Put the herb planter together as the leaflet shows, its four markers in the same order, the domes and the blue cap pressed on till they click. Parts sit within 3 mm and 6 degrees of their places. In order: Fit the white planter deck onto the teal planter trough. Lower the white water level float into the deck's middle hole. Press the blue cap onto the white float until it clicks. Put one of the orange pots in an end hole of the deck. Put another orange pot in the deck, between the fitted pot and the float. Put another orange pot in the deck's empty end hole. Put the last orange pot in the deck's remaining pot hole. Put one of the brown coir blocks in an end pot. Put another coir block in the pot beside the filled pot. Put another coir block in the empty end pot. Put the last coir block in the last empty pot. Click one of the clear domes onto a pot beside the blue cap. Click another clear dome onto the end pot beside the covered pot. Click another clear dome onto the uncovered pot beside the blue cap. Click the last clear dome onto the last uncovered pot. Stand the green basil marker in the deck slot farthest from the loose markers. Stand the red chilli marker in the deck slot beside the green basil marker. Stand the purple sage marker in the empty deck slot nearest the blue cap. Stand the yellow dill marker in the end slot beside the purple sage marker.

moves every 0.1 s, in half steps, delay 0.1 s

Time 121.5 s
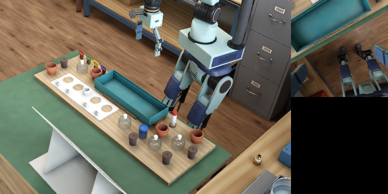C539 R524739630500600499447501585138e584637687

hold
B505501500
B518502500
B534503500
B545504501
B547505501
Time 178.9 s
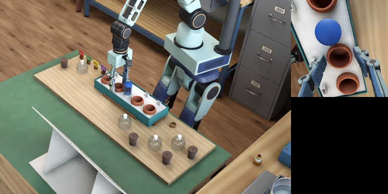C539 R495783616501600498430500428065e536649661

R503460497
R508438484
R519428467
R533436442
R543450420
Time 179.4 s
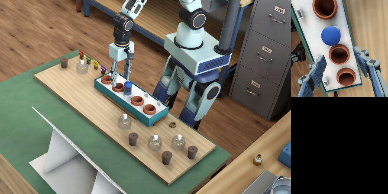C539 R498769611501600498430500428065e544644664

R548470410
R552482404500500500500
R553492401
R553498401
R552504404
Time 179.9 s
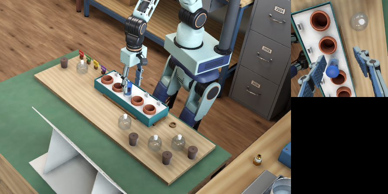C539 R512762585501600499430500428065e546648652

R552508404
R553512401
R552516404
R554518403499500503500
R552520404
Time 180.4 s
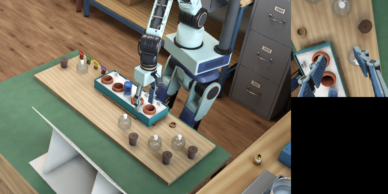C539 R527765559502600500430501428065e546658634

R554524403
R552526404
R551528406
R550532409
R544534416
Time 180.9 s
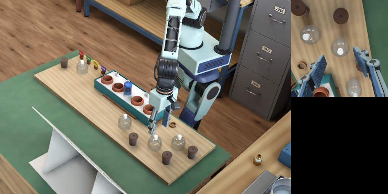C539 R542772533501600500430501429065e552677614

R536532429
R525528451
R515522472
R506512487
hold
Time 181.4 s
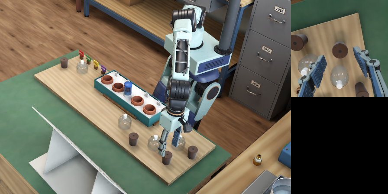C539 R549780519501600500430500429065e557691605

hold
hold
hold
R498514501502500499494
R498528501502500499488
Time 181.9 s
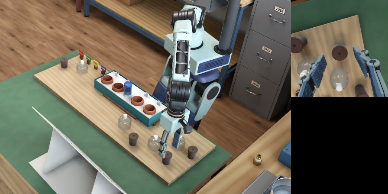C539 R549780519501600499430500429065e556692605

R500530500
R500522500
hold
R500504500
hold
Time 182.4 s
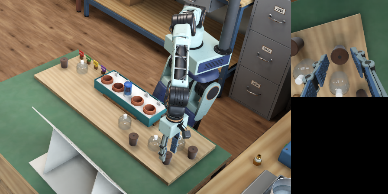C539 R549786519501600500430501429053e556694604

R500500500500500500472
hold
R500500500
hold
hold
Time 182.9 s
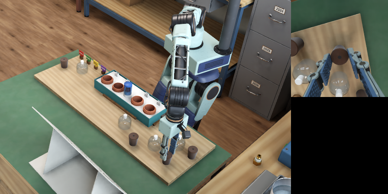C539 R549786519501600500430501429038e556694604

hold
hold
hold
R500484500
R500466504
R496446517
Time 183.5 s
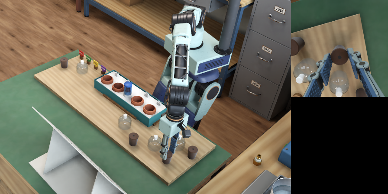C539 R549782519501600500430501429038e556692605

R492436533
R483432554
R478442574
R476456585
R475466592e494420571
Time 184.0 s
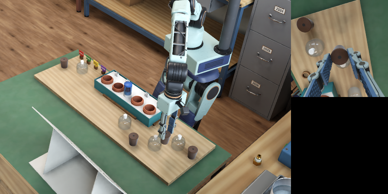C539 R544767535501600499430500429038e553670619

R475478594
R475486592
R472492596
R472496597
R474502597
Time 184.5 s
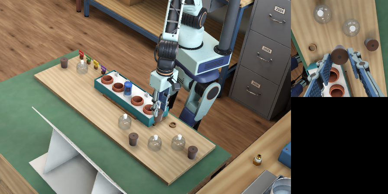C539 R537763561501600499430500428038e552653639

R476508591
R479514582
R481518566
R487518544
R493518525
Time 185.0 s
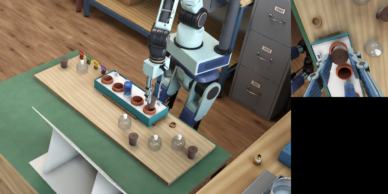C539 R532767580501600499430500428038e553646650

R497512510
hold
hold
hold
R500510500
R500522500497500499500
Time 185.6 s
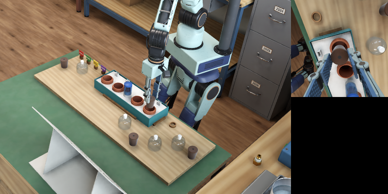C539 R531768581501600500430500428038e552647650

R502536499
R502542499
R500536500
R500528500
R500520500
